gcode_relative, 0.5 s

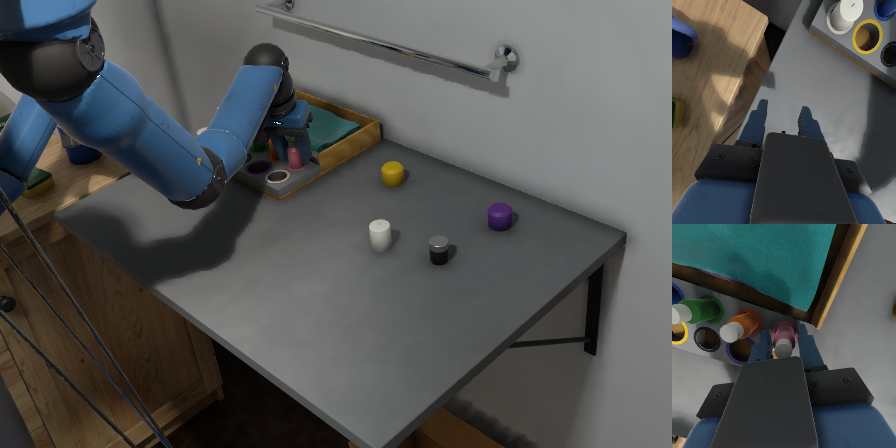R 617 21 52, 24 11 -97, 40 -92 0, 38. L 410 290 92, 36 8 -93, 22 -98 0, 46. Base. Camera -323 -1035 846, 57 59 -57, 65 -75 -12

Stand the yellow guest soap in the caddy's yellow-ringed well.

T1 G91 G1 X-4.9 Y-0.9 Z42.4
